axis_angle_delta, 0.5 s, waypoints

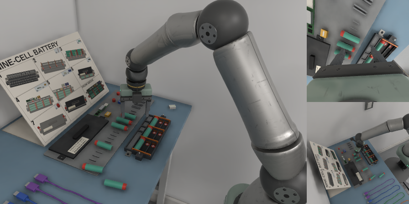R 525 -206 852, 0 0 -100, -85 -52 0, 81. Camera 229 459 1379, 27 -80 -54, -93 -37 8

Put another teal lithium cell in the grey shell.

position: 3.6 1.6 0.2; rotation: 0.00 0.01 -1.00 31.1
